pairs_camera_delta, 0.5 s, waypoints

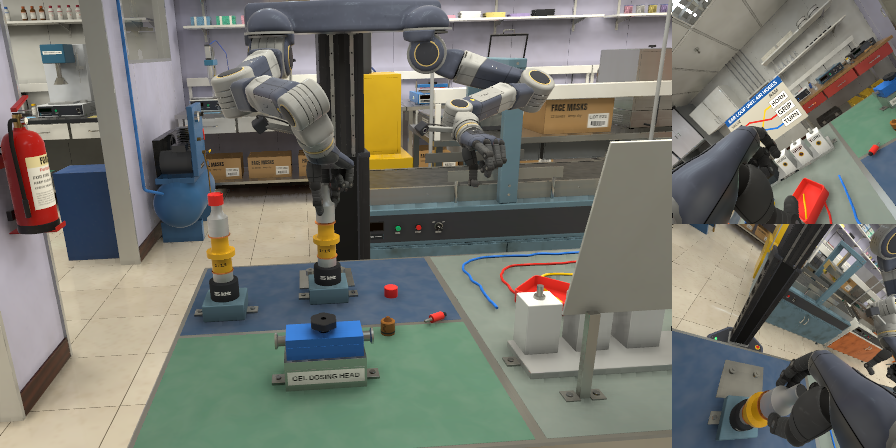R -22 -37 1082, 2 95 30, 36 -29 89, 32, tips 15 23 124, 23 70 125, 6 70 125, -10 40 65, -21 39 59. L 311 -87 1156, 10 97 -23, -11 24 96, 34, tips 16 -13 109, 15 -81 110, 6 -44 74, -9 -40 66, -21 -39 59. Base. Camera 488, -3 -95 -30

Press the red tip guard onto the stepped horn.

R: position x=+0 y=+1 z=+1 rotation rx=+1.0 ry=+39.3 rz=+12.5 grip=-17 thumb thumb_x=+3 thumb_y=+30 thumb_z=-10 index index_x=-2 index_y=-17 index_z=-4 middle middle_x=-1 middle_y=-15 middle_z=-5 ring ring_x=+0 ring_y=+0 ring_z=-6 little little_x=+1 little_y=+1 little_z=-5 | L: position x=+0 y=+0 z=+0 grip=+1 thumb thumb_x=+0 thumb_y=+0 thumb_z=+0 index index_x=+0 index_y=+0 index_z=+0 middle middle_x=+0 middle_y=+0 middle_z=+0 ring ring_x=+0 ring_y=+1 ring_z=+0 little little_x=+0 little_y=+0 little_z=-1 | base forward=+0 left=+0 turn_left=+0.0
